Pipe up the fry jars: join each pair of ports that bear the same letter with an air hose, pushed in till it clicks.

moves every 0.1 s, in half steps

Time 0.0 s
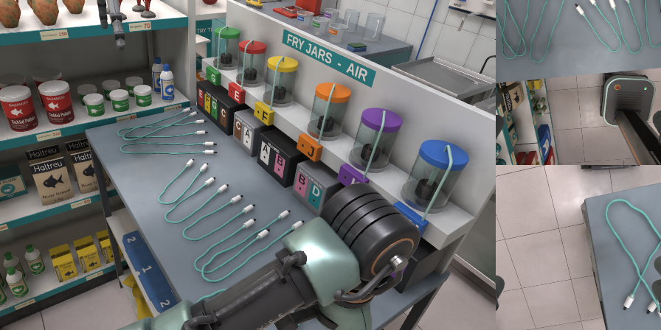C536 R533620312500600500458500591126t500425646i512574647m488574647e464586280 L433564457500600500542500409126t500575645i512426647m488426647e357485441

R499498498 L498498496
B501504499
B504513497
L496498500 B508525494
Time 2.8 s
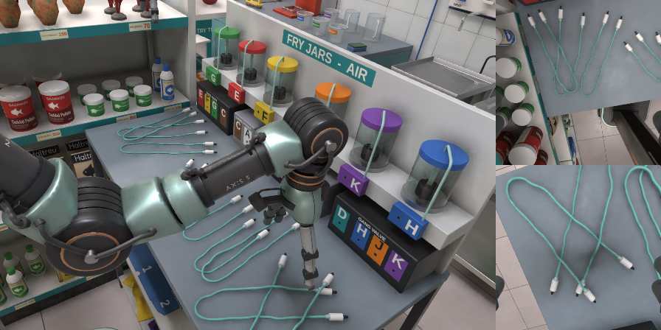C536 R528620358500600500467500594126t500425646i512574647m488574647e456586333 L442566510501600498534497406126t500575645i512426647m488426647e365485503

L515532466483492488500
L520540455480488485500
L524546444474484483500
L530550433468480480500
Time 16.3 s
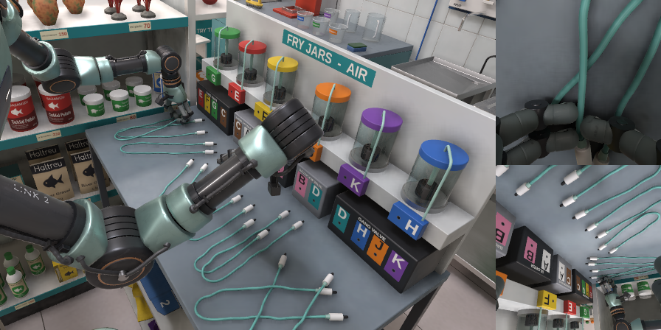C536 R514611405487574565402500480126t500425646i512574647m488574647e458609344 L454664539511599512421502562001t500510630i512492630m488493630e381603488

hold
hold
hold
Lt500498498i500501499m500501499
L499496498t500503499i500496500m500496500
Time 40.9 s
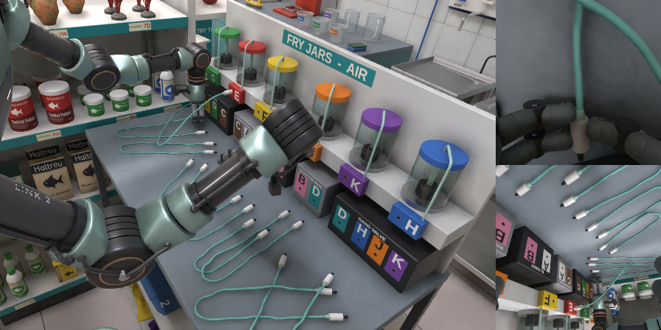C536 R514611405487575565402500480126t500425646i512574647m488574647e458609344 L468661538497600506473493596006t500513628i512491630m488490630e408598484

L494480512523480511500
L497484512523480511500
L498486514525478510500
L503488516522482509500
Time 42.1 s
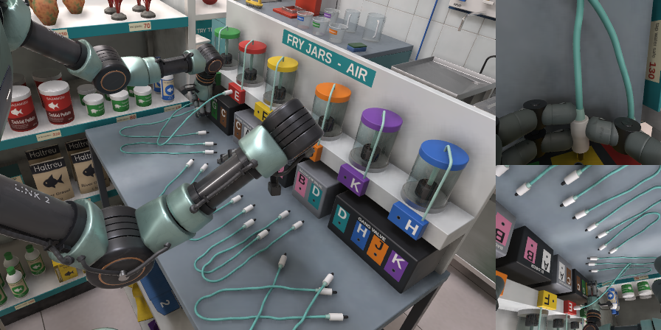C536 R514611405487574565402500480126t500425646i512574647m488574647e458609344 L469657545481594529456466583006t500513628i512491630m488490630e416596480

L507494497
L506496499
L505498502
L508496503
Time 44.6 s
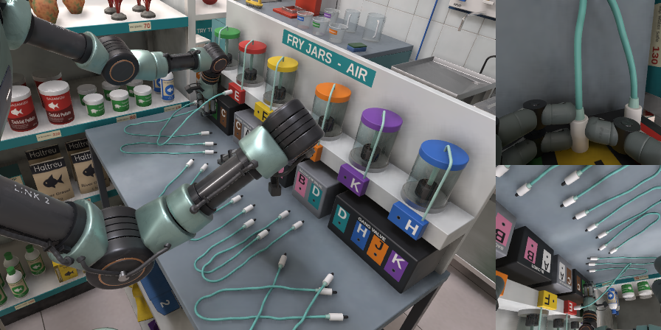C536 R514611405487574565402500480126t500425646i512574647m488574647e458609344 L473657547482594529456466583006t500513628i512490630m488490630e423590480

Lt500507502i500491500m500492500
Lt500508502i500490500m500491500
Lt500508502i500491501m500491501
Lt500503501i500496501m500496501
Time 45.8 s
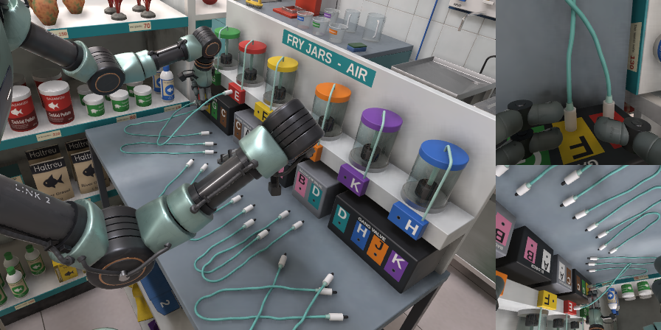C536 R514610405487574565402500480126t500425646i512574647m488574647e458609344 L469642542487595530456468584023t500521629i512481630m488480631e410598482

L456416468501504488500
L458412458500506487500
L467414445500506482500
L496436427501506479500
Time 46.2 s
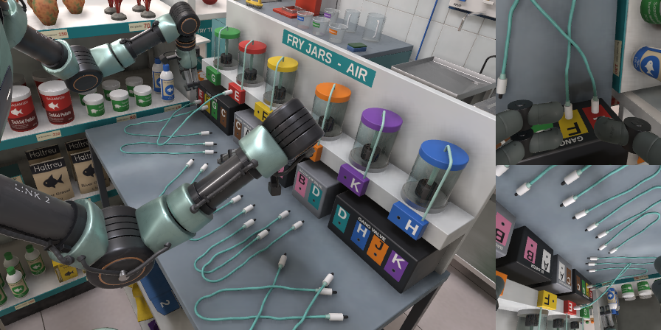C536 R514611405487574565402500480126t500425646i512574647m488574647e458609344 L461624533499595531456472585023t500521629i512481630m488480631e393600488

L527466412505508478500
L549486403504508480500
L558496404503506483500
L560498407502506486500
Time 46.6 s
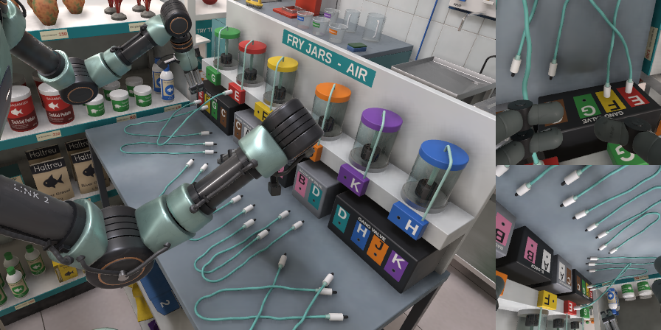C536 R514611405487575565402500480126t500425646i512574647m488574647e458609344 L470620514515593533457476587023t500521629i512481630m488480631e396608479

L558500408502508486500
L553514412497508490500
L547536422491508500500
L532566447485508510500
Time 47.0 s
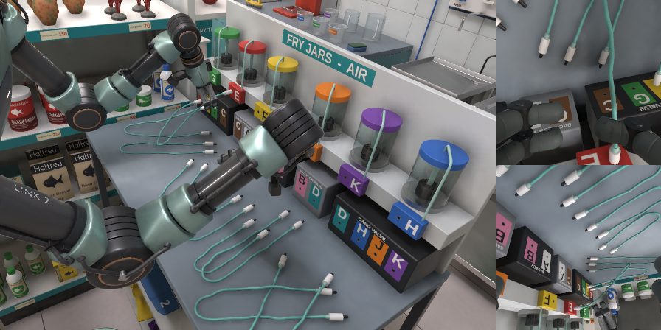C536 R514610405487574565402500480126t500425646i512574647m488574647e458609345 L482624495522593530461480590023t500521629i512481630m488480631e406615459

L516590477479506517500
L505606497476506520500
L500602513478508519500
L492590539481508516500
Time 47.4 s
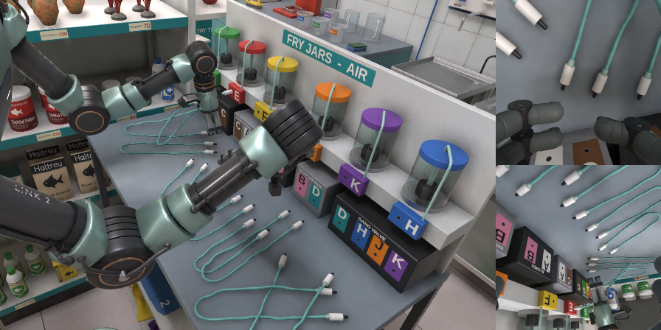C536 R514611405487574565402500480126t500425646i512574647m488574647e458609344 L485646493510599514468490594023t500521629i512481630m488480631e408614459

L485568567485508510500
L481542591487506502500
L481522600491504495500
L483510586496504495500
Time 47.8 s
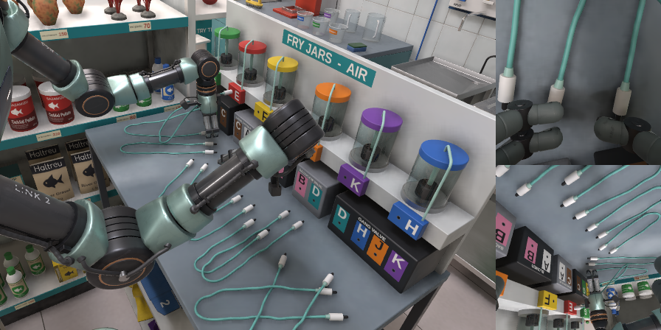C536 R514611405487574565402500480126t500425646i512574647m488574647e458609344 L482657511506600504472498596023t500521629i512481630m488480631e407608472

L487504561498504496500
L491500533
L494498512499500498500
hold
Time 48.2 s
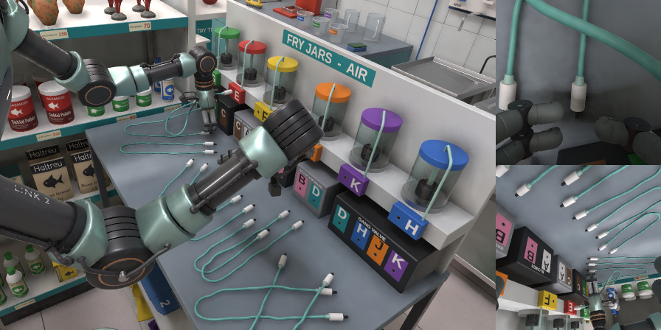C536 R514611405487574565402500480126t500425646i512574647m488574647e458609344 L480658519508600503474499597023t500521629i512481630m488480631e407605477

hold
hold
hold
L488500494496500500500
L480504492495502498500
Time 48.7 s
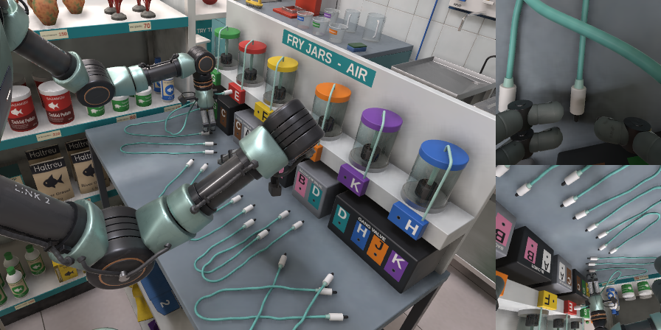C536 R514611405487574565402500480126t500425646i512574647m488574647e458609344 L479658519508600502475500597023t500521629i512481630m488480631e406605477

L480514494
L487524495497502499500
L494526496
L498522496
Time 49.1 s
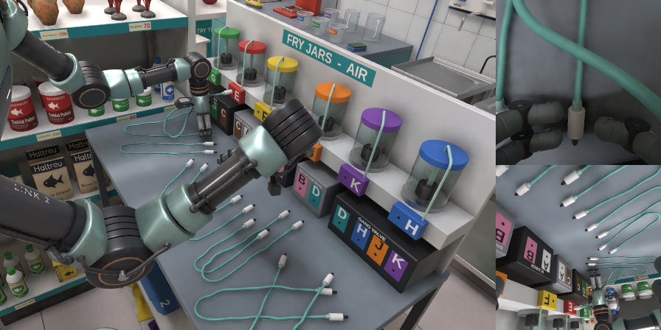C536 R514611405487574565402500480126t500425646i512574647m488574647e458609344 L477663519509600501476501597023t500521629i512481630m488480631e403606477

L500518496
L498514496
hold
hold
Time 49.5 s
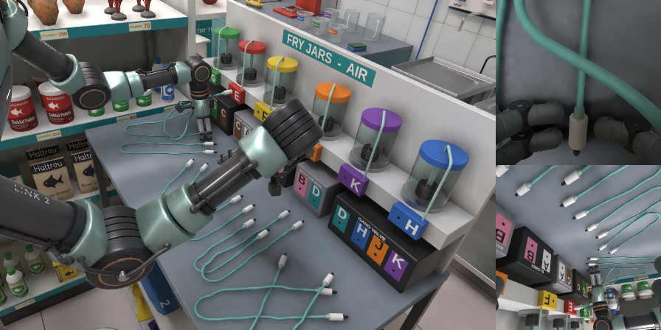C536 R514610405487574565402500480126t500425646i512574647m488574647e458609344 L477666519509600501476501597023t500521629i512481630m488480631e404607476

hold
Lt500496500i500503501m500504500
Li500504501m500505500
Lt500496501i500504501m500505500
Lt500497501i500504501m500505500
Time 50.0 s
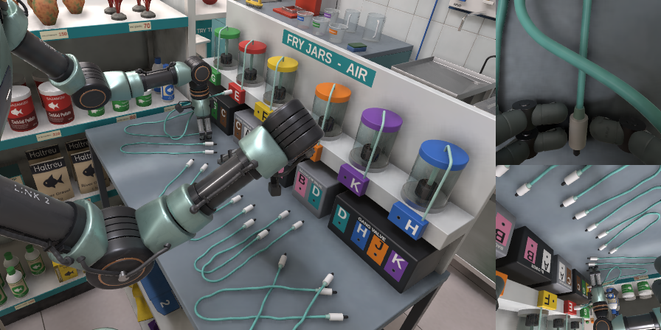C536 R514611405487574565402500480126t500425646i512574647m488574647e458609344 L477666519509600501476501597015t500517629i512484630m488485631e404607476

Lt500497500i500504501m500505500
Lt500497500i500504501m500505500
Lt500501500i500505501m500500499
Li500500501m500501499
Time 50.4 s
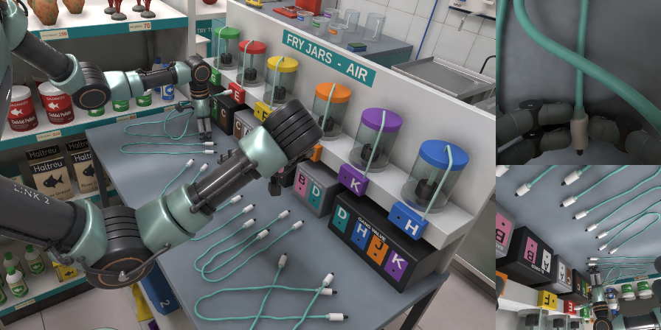C536 R514611405487574565402500480126t500425646i512574647m488574647e458609344 L477666519509600501476501597010t500515630i512488631m488488631e404607476

L497502499t500494496i500504498m500506497
Lt500486492i500508495m500511494
L499498498t500483489i500512493m500514492
L502480495t500484490i500513493m500514492
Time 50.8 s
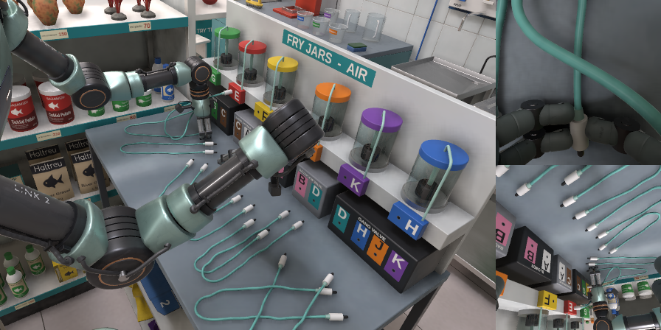C536 R514611405487574565402500480126t500425646i512574647m488574647e458609344 L477666519509600501476501597006t500513628i512489629m488489630e404607476

L509460487500498500500
L525444468500494500500
L542434449500490500500m500515492
L553432439500488500500t500484490i500513493
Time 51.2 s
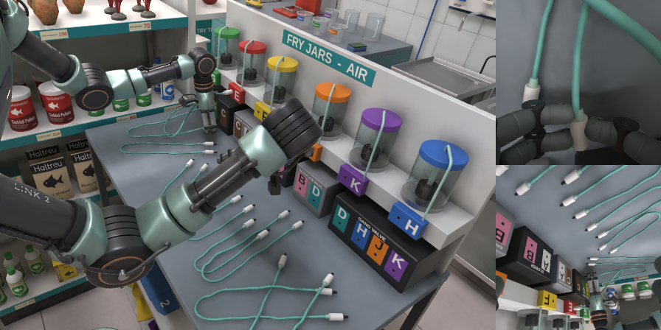C536 R514610406487575565402500480126t500425646i512574647m488574647e458609345 L482656513509600501471501596006t500513628i512490630m488490630e407607474

L557438438501488502500
L558440437501488502500
L558440435501488502500
L556436436501488502500
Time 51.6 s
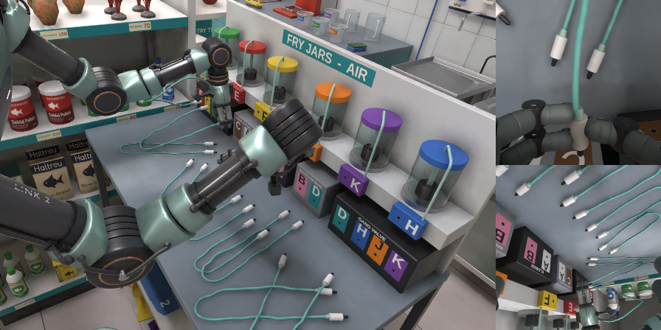C536 R514611406487575565402500480126t500425646i512574647m488574647e458609345 L494643500509600502463502593006t500513629i512490630m488490630e418605466

L555436434502488504500
L552442437502488504500
L553444444503490501500
L546458462500492500500
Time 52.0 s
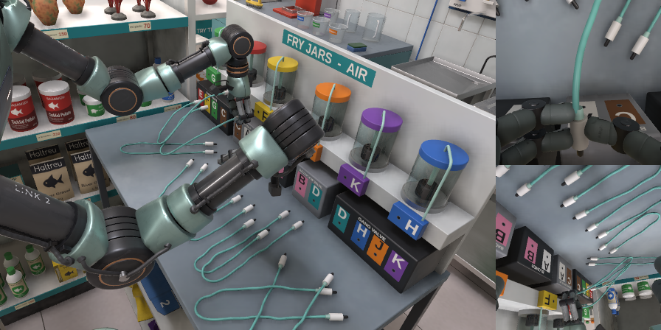C536 R514611405487574565402500480126t500425646i512574647m488574647e458609344 L506631486508600504455500589006t500513629i512490630m488490630e432599457

L534476484500496500500
L518488496500498500500
hold
hold
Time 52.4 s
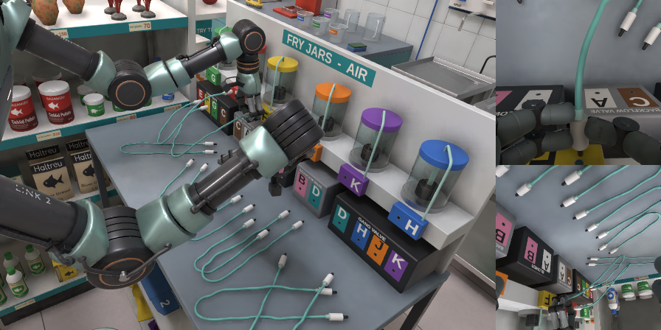C536 R514611405487574565402500480126t500425646i512574647m488574647e458609344 L511628485507600504452500588006t500513629i512490630m488490630e436594455

hold
hold
hold
L498498501
hold
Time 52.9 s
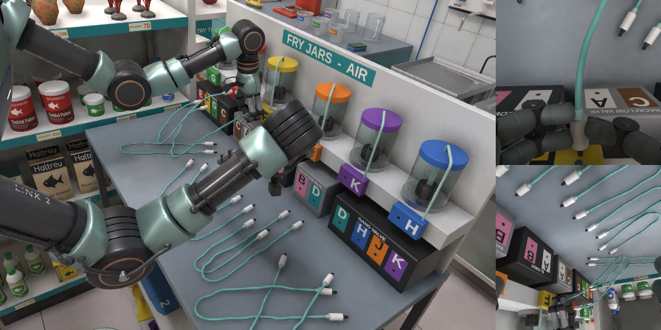C536 R514611405487574565402500480126t500425646i512574647m488574647e458609344 L511628485507600504453500588006t500513629i512490630m488490630e436594455

L498498501
hold
hold
L501494497
L503492496500502500500
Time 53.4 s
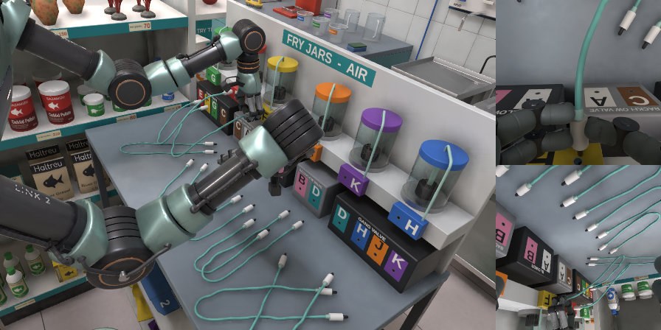C536 R514611405487574565402500480126t500425646i512574647m488574647e458609344 L512627485507600504453500588006t500513629i512490630m488490630e436594456

L504492498
L504496500
L506498504
L507498505
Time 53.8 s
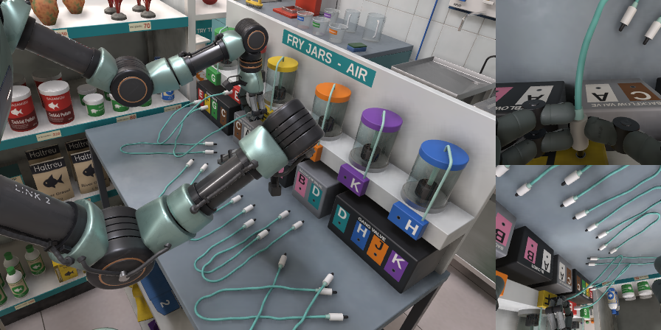C536 R514611405487574565402500480126t500425646i512574647m488574647e458609344 L513627485507600504453500588006t500513629i512490630m488490630e437592456

L510496506
L513496509
L517498512
L519498513
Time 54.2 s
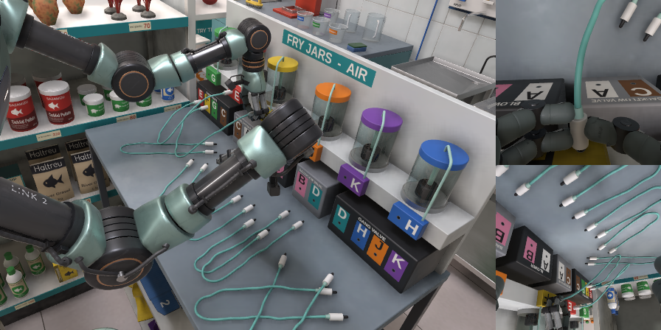C536 R514610405487574566402500480126t500425646i512574647m488574647e458609344 L515627486506600503453500589006t500513629i512490630m488490630e439589457

L521496516
L525498519
hold
hold
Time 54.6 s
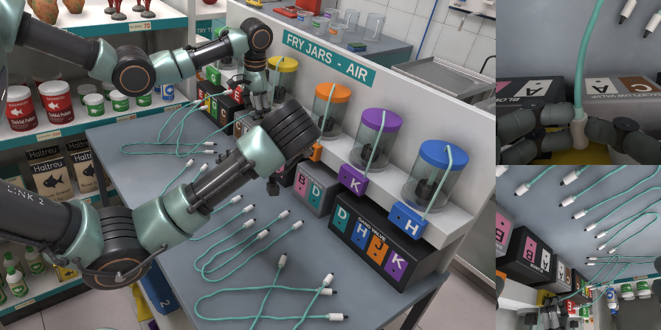C536 R513610405487574566402500480126t500425646i512574647m488574647e458609344 L516627487506600503454500589006t500513628i512490630m488490630e441586457

hold
hold
L508500507
L498500501
L496502500
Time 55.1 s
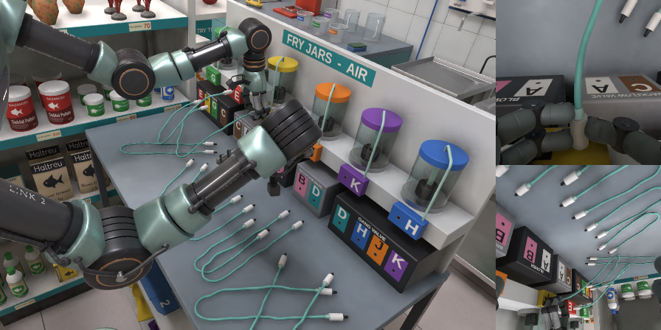C536 R514610405487574566402500480126t500425646i512574647m488574647e458609344 L515627487508600504454500589005t500513629i512490630m488490630e439589457

hold
L497500499
L497500499
hold
hold
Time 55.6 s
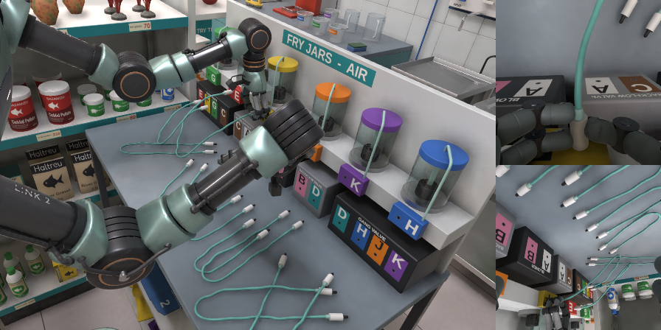C536 R514611405487574565402500480126t500425646i512574647m488574647e458609345 L515627487507600504453500589005t500513628i512490630m488490630e439590457

Lt500486491i500512494m500513493
Lt500494496i500503497m500505497
Lt500504500i500494500m500495499
Lt500508501i500491501m500491500
Lt500508502i500491501m500491500
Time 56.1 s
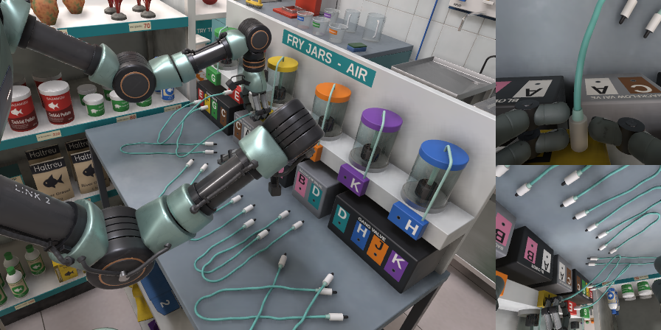C536 R514611405487574565402500480126t500425646i512574647m488574647e458609344 L515627487507600504453500588017t500518629i512484630m488484630e439590457

Lt500506501m500494501
Lt500502500i500498500m500498500
hold
L494488501t500499500
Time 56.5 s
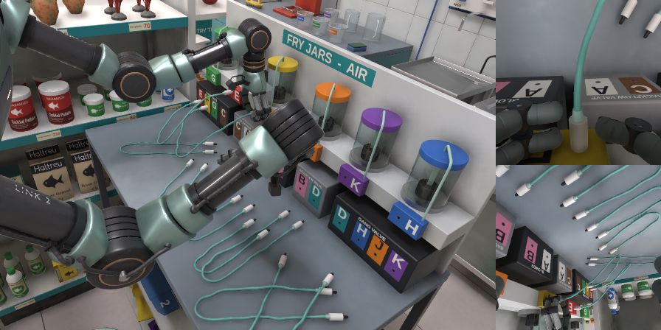C536 R514611405487574565402500480126t500425646i512574647m488574647e458609344 L515627487507600504453500588024t500522629i512480631m488480630e439590457

L487468506500502500500
L468462526500504500500
L445472553500506500500
L429486569500508500500
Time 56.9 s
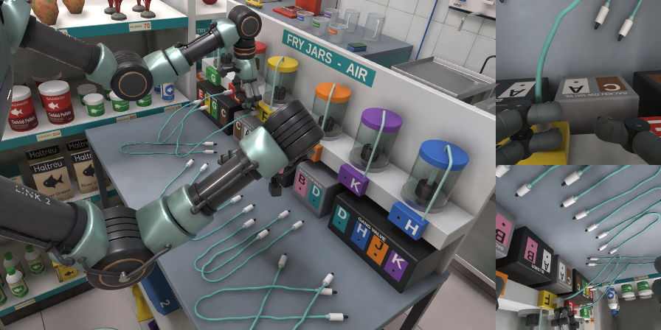C536 R514611405487574566402500480126t500425646i512574647m488574647e458609344 L507621495507600504456500590023t500521629i512480631m488480630e435591462

L423494576500510500500
L423496579499510498500
L426496577502508495500
L423496576503508496500
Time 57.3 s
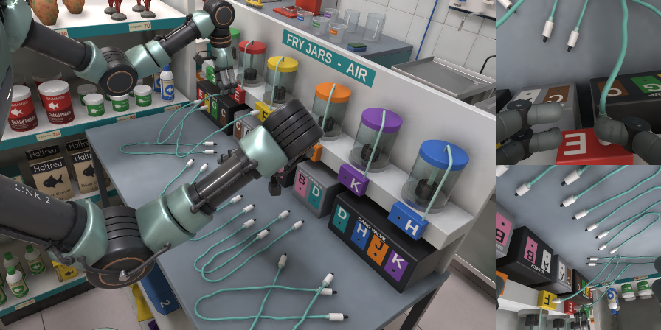C536 R514611405487574565402500480126t500425646i512574647m488574647e458609344 L491621513510599504463500593023t500521629i512480631m488480630e422595475

L423496576499510503500
L432512570498510505500
L439540562499510503500
L456568543500510500500
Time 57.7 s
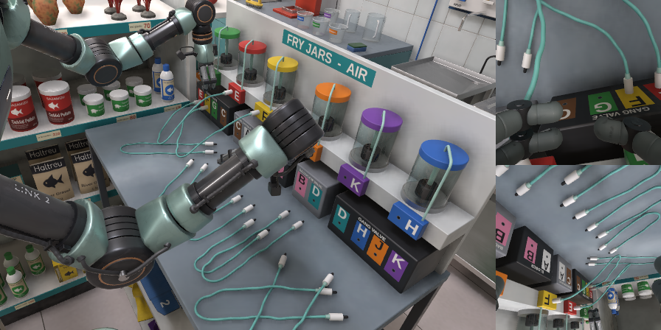C536 R514611405487574565402500480126t500425646i512574647m488574647e458609344 L477627528508600502470500595023t500521629i512480631m488480630e409594486

L478588519500510500500
L495600498501510502500
L505602487502510499500
L516588468502510499500
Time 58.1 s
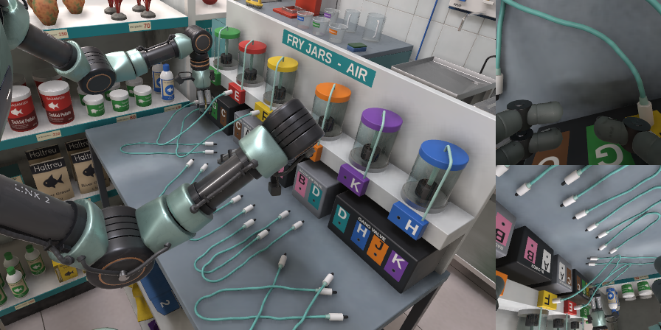C536 R514611405487574565402500480126t500425646i512574647m488574647e458609344 L476648528508600502477500597023t500521630i512480631m488480630e405599484

L530570441500510500500
L543550422502510499500
L547530413502510499500
L543518418502508499500
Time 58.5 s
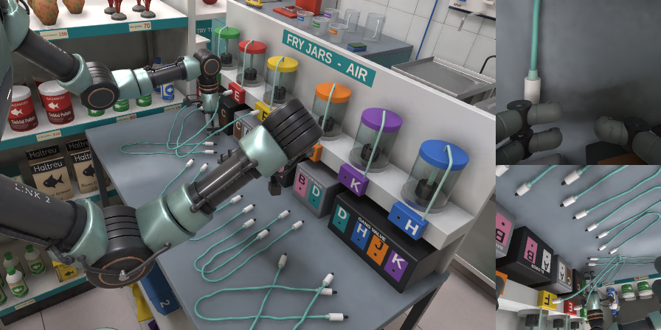C536 R514611405487575565402500480126t500425646i512574647m488574647e458609344 L486659512509600501485501599023t500521629i512480631m488480630e410605474

L534510433502506499500
L520504457
L510498480
hold
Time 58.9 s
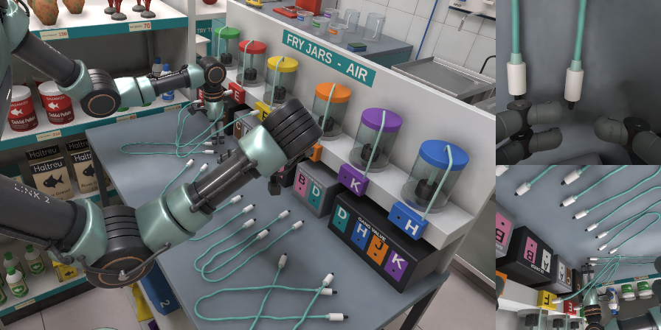C536 R514611406487575565402500480126t500425646i512574647m488574647e458609345 L489660505510600500487501599023t500521629i512480631m488480630e412607468

hold
hold
L483494493502504504500
L467494491502508504500
L463502491501510502500
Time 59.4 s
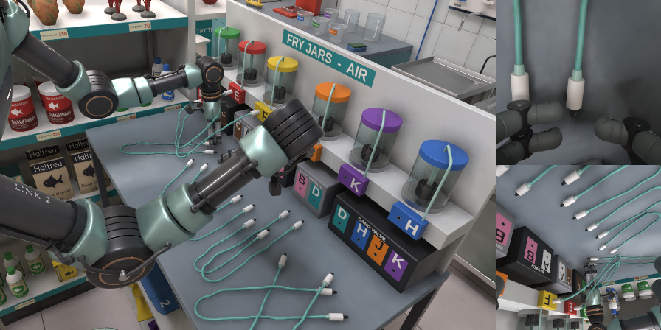C536 R514611405487574565402500480126t500425646i512574647m488574647e458609344 L486660504509600499489502599023t500521630i512480631m488480630e410609468

L465512492500508500500
L478518495
L490520498503502501500
L495514504
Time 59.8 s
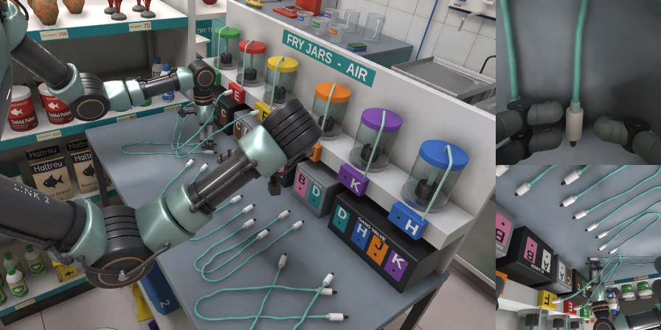C536 R514610405487575565402500480126t500425646i512574647m488574647e458609344 L482664503509600498493503600023t500521629i512480631m488480630e405611469

L496506511
L498504510
L499504503
L500502500
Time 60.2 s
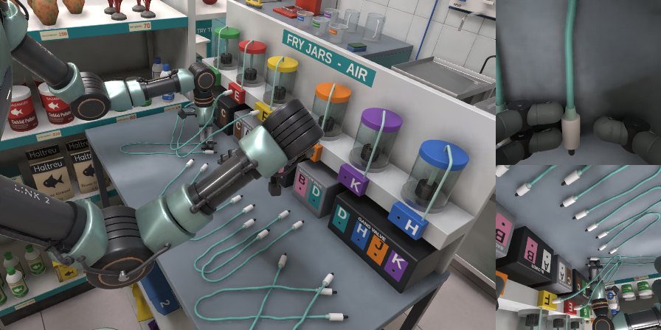C536 R514610405487574565402500480126t500425646i512574647m488574647e458609344 L481666505509600499494502600023t500521629i512480630m488480630e405611469

hold
L497502499i500500501
hold
Lt500497500i500503501m500504500
Lt500496500i500504501
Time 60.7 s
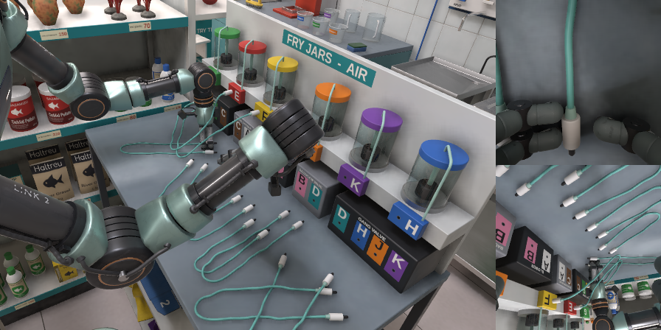C536 R514611405487574565402500480126t500425646i512574647m488574647e458609344 L481666505509600499494502600022t500520629i512481630m488481630e405611469

Lt500496500i500504501m500505500
Lt500497500i500504501m500505500
Lt500497500i500504501m500505500
Li500504501m500505500
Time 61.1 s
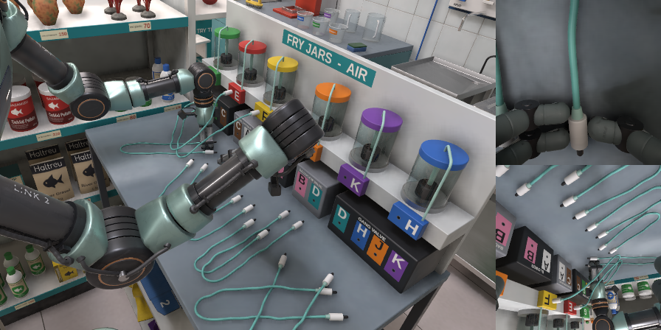C536 R514611405487574565402500480126t500425646i512574647m488574647e458609344 L481666505509600499494502600012t500515629i512486630m488487630e405611469

Lt500497500i500504501m500505500
Lt500501500i500499501m500501500
Lt500495497i500504498m500504497
Lt500488492i500508495m500509494
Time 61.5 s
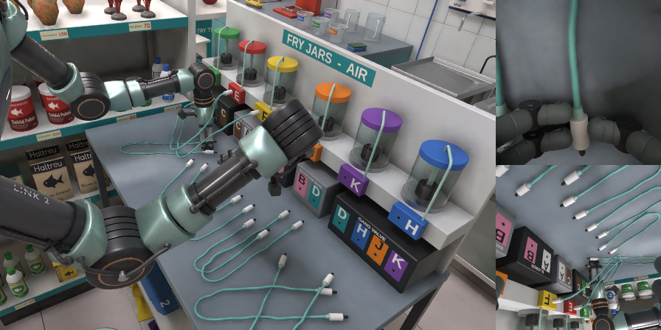C536 R514611405487574565402500480126t500425646i512574647m488574647e458609344 L481666505509600499494502600009t500515629i512488630m488489631e405611469

L498498501t500484489i500512493m500513492
L495482507503496501500t500485491i500513494m500514493
L488464517505490502500
L480462536511482504500m500514492
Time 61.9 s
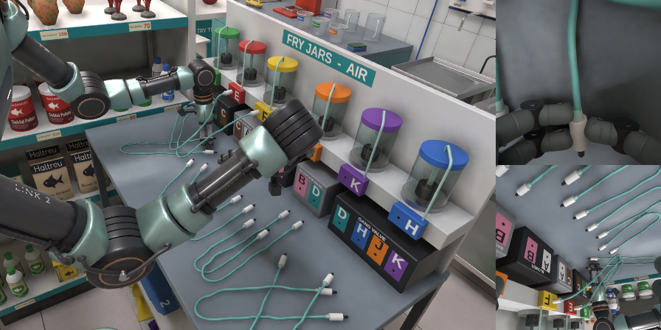C536 R514611405487574565402500480126t500425646i512574647m488574647e458609344 L480663507508600501490500600006t500513628i512489629m488490630e404610470

L469470557513472505500t500485491i500513493
L467476567516468506500m500515492
L471482569516468506500
L481486567516468506500
